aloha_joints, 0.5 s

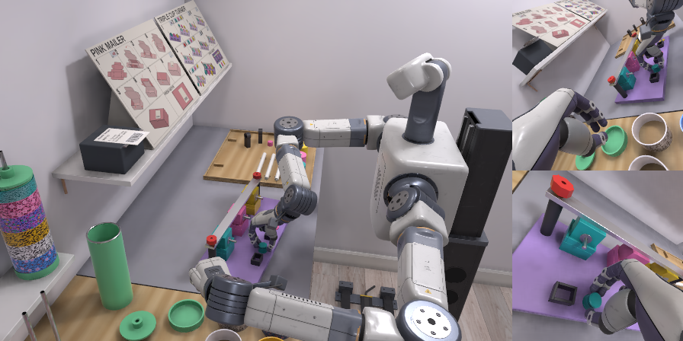R joints 87 -4 -98 102 57 -107 129, 438 98 42, -1 0 -100, 91 -42 -1, 26, tips 15 26 124, 24 67 126, 6 68 125, -10 40 66, -21 39 60. L joints 37 87 -31 90 138 -68 -66, 489 424 172, 17 -29 -94, -47 81 -34, 5, tips 15 -37 124, 24 -57 125, 6 -56 126, -10 -40 66, -22 -39 60. Torso joints 579. Base. Camera 290 1060 861, 15 -85 -50, -98 -18 1
[0.648, 1.515, -0.539, 1.574, 2.404, -1.180, -1.152, 0.05, 0.015, -0.037, 0.124, 0.024, -0.057, 0.125, 0.006, -0.056, 0.126, -0.010, -0.040, 0.066, -0.022, -0.039, 0.060, 1.520, -0.067, -1.713, 1.777, 1.003, -1.865, 2.244, 0.28, 0.015, 0.026, 0.124, 0.024, 0.067, 0.126, 0.006, 0.068, 0.125, -0.010, 0.040, 0.066, -0.021, 0.039, 0.060, 0.579, 0.000, 0.000, 0.000]

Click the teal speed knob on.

[0.647, 1.517, -0.539, 1.574, 2.405, -1.180, -1.153, 0.05, 0.015, -0.037, 0.124, 0.024, -0.057, 0.125, 0.006, -0.056, 0.125, -0.010, -0.041, 0.066, -0.021, -0.039, 0.060, 1.522, -0.069, -1.710, 1.774, 1.004, -1.866, 2.242, 0.03, 0.016, 0.041, 0.121, 0.022, 0.055, 0.123, 0.006, 0.058, 0.123, -0.010, 0.040, 0.063, -0.021, 0.039, 0.057, 0.579, 0.000, 0.000, 0.000]
